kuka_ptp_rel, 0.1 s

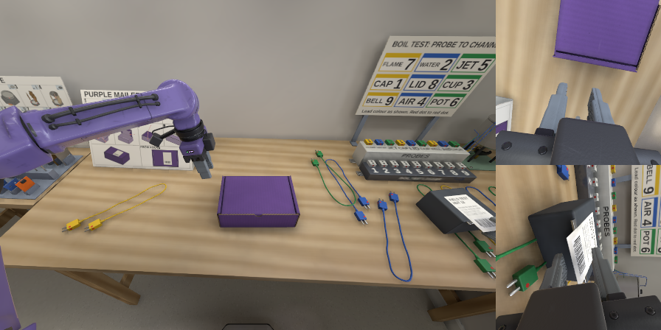R joints 142 142 70 101 -54 -74 -120, 367 -651 79, 93 12 -34, 34 4 94, 35. L joints 127 35 65 93 -25 -97 -11, 513 120 151, 0 -14 -99, -100 0 1, 30. Torso joints 652. Base. Head 0 43. Camera 133 0 523, 73 0 -68, 0 -100 0

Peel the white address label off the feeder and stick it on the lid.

R: PTP_REL {A1 0.07, A2 -0.07, A3 -0.08, A4 -0.18, A5 0.03, A6 -0.02, A7 -0.08}
R: GRIP(0.5)
L: PTP_REL {A1 -0.03, A2 -0.15, A3 0.01, A4 -0.12, A5 0.03, A6 -0.02, A7 0.03}
